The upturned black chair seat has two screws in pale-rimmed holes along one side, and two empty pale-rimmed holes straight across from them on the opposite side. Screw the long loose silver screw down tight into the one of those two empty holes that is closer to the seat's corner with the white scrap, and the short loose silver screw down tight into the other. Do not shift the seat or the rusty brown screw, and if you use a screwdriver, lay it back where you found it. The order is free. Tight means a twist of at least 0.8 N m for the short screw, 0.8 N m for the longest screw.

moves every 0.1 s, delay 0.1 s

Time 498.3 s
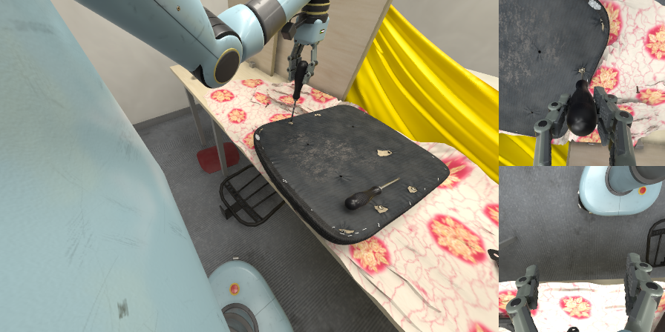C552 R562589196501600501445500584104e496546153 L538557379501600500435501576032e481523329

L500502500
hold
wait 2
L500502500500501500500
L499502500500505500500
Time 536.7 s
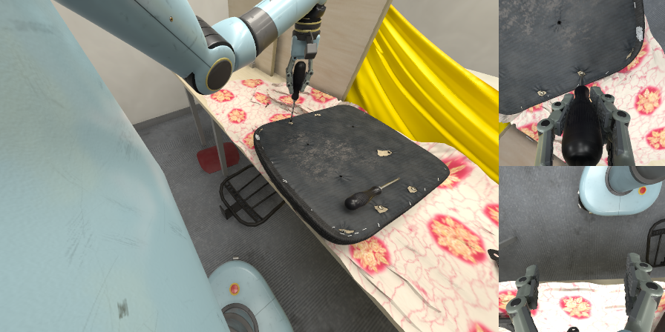C552 R562589196501600501445500584104e496546153 L537565380505600499401505511023e478526327

L499500499500500500490
hold
hold
L500500500
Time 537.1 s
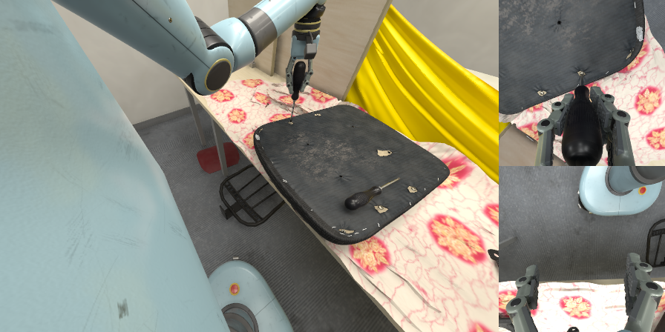C552 R562589196501600501445500584104e496546153 L537565380505600499401505511023e477526327

hold
hold
hold
L500496500
L499493500
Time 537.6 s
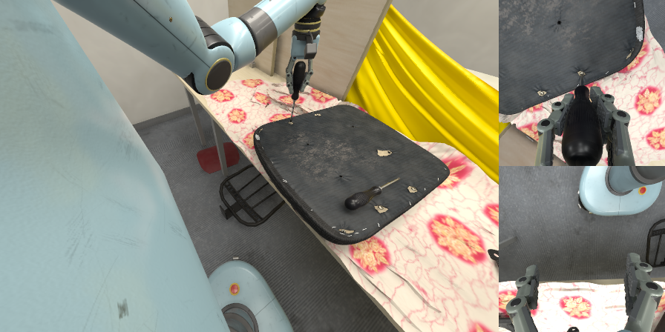C552 R562589196501600501445500584104e496546153 L537564380505600499401505511022e478526327

L499489500500501500500
L499488499
L500491500
L500496500
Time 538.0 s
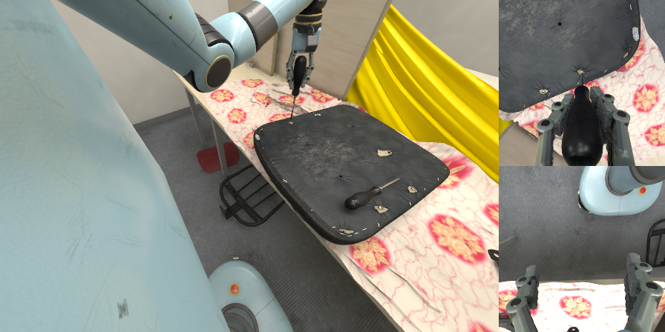C552 R562589196501600501445500584104e496546153 L537560380505600499401505512022e478525328

hold
hold
L500499499501506500500
L500499499501512500500
L500500499501514500500
